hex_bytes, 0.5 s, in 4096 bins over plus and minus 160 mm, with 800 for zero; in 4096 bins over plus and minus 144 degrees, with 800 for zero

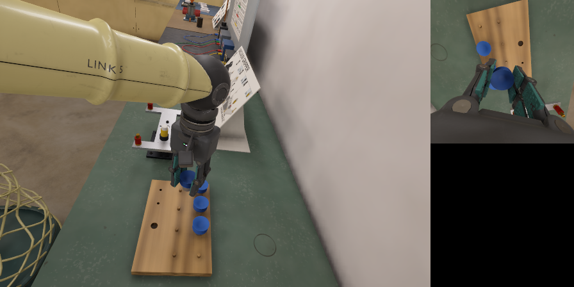R 7 387 342, -1 100 -1, -90 0 44, 35. Camera 1390, 11 62 77, 99 -17 0

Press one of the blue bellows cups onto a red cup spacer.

42DC7E6D3800800800C9E
